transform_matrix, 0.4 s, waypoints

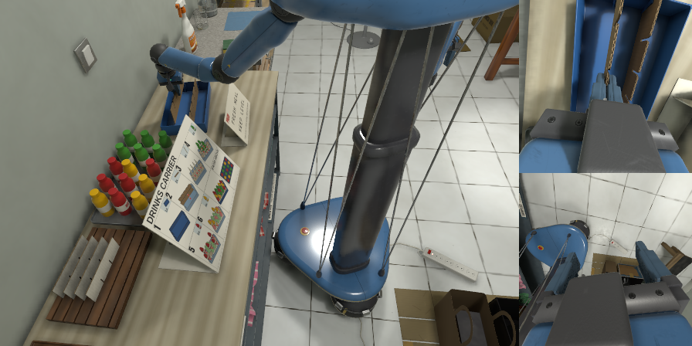R 320 -494 929, 0 0 -100, 0 -100 0, 94. L 556 585 905, 27 -6 -96, -22 -98 0, 6. Base. Camera -722 480 1761, 64 -11 -76, -25 -97 -7
right matrix: 1.000 0.000 -0.001 0.320 0.000 -1.000 -0.001 -0.494 -0.001 0.001 -1.000 0.929; gripper: 0.094
left matrix: 0.938 -0.222 0.266 0.556 -0.214 -0.975 -0.058 0.585 0.273 -0.003 -0.962 0.905; gripper: 0.006
base: 0.000 0.000 0.000

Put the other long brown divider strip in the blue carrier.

right matrix: 1.000 0.000 -0.001 0.321 0.000 -1.000 -0.001 -0.495 -0.001 0.001 -1.000 0.929
left matrix: 0.928 -0.222 0.298 0.555 -0.212 -0.975 -0.065 0.585 0.305 -0.003 -0.952 0.898; gripper: 0.000
